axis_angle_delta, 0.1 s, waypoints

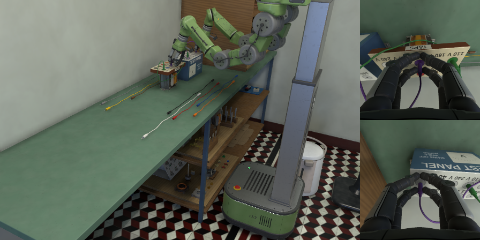R 637 -285 166, 31 0 -95, -8 100 -3, 0, tips 18 -7 147, 18 8 147, -18 12 147, -18 -11 147. L 636 76 164, 32 1 -95, 9 99 5, 0, tips 18 6 147, 18 -7 147, -18 -11 147, -18 12 147. Base. Camera -277 1800 742, 40 -80 -44, -89 -46 3

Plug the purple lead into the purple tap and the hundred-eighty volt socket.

right position: 0.1 0.0 -0.2; rotation: 0.35 0.93 0.05 0.6; thumb: 0.0 0.0 -0.1; index: 0.0 -0.2 0.0; middle: 0.0 -0.5 -0.1; ring: 0.0 0.4 -0.1
left position: 0.1 0.0 -0.2; rotation: 0.08 1.00 -0.05 0.5; thumb: 0.0 0.0 -0.2; index: 0.0 0.3 -0.3; middle: 0.0 0.7 -0.3; ring: 0.0 -0.7 -0.3
base: 0.0 0.1 0.0
